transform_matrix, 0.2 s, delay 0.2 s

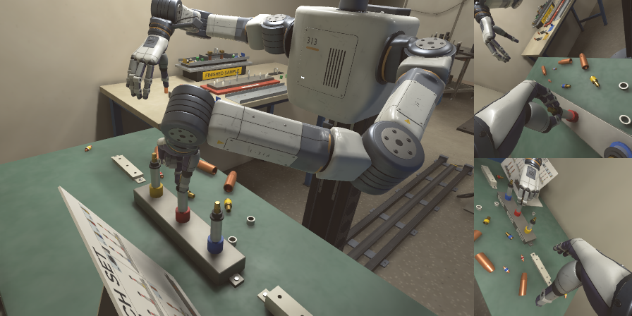R 465 -302 231, 0 0 -100, 86 50 0, 96, tips 15 -12 123, 21 106 124, 4 106 125, -13 107 122, -28 104 102. L 576 11 132, 7 -8 -99, 50 87 -4, 13, tips 15 -31 124, 24 -59 125, 5 -59 125, -10 -43 57, -22 -42 51. Base. Camera 879 488 502, -60 -64 -48, -75 66 7
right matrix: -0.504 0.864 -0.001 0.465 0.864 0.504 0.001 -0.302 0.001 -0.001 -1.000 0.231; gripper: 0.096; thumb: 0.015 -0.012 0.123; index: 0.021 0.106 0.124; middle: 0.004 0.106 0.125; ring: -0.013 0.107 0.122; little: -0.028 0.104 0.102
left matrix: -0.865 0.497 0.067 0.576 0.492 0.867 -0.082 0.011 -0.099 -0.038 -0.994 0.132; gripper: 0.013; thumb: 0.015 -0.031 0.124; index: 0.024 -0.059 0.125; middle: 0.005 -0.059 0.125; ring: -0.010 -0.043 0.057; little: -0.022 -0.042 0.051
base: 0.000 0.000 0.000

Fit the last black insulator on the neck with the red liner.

right matrix: -0.504 0.864 -0.001 0.465 0.864 0.504 0.001 -0.302 0.002 -0.001 -1.000 0.231
left matrix: -0.865 0.498 0.067 0.576 0.492 0.867 -0.081 0.011 -0.099 -0.037 -0.994 0.132; gripper: 0.012; thumb: 0.014 -0.030 0.124; index: 0.024 -0.060 0.125; middle: 0.005 -0.060 0.125; ring: -0.010 -0.043 0.056
